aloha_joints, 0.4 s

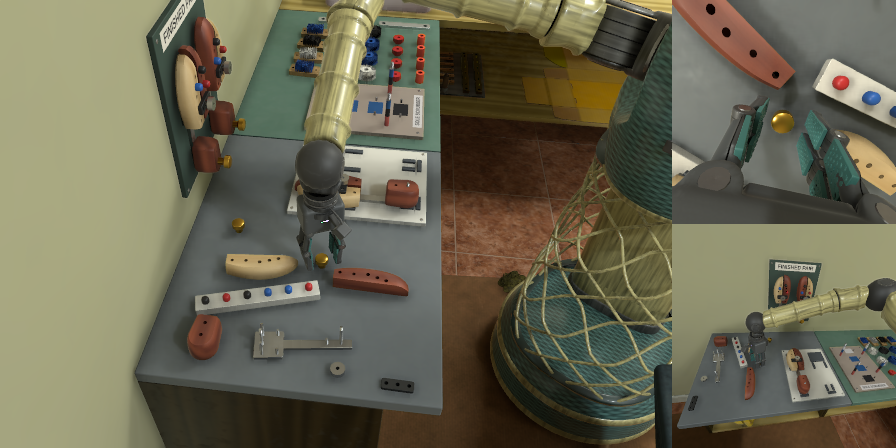R joints 114 59 50 97 -80 -70 -28, 752 -454 42, 0 0 -100, 86 -51 -1, 46. Torso joints 587. Base. Camera 1350 99 953, -53 -46 -71, -66 75 2
[1.988, 1.032, 0.877, 1.685, -1.389, -1.229, -0.493, 0.41, 0.587, 0.000, 0.000, 0.000]

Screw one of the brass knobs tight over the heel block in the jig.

[1.971, 1.032, 0.875, 1.684, -1.399, -1.211, -0.489, 0.41, 0.587, 0.000, 0.000, 0.000]
